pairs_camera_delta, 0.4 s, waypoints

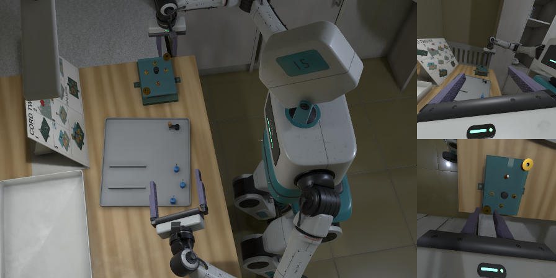R -152 -319 2159, -5 49 87, -99 9 -11, 40. L -96 120 1716, -12 -81 57, 95 -27 -18, 128. Base. Camera 1814, 5 -49 -87

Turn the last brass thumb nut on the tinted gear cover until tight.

R: position x=+0 y=+0 z=+0 rotation rx=+2.4 ry=-23.8 rz=-42.0 | L: position x=+0 y=+0 z=+0 rotation rx=+0.0 ry=-0.1 rz=-0.1 | base forward=+0 left=+0 turn_left=+0.0
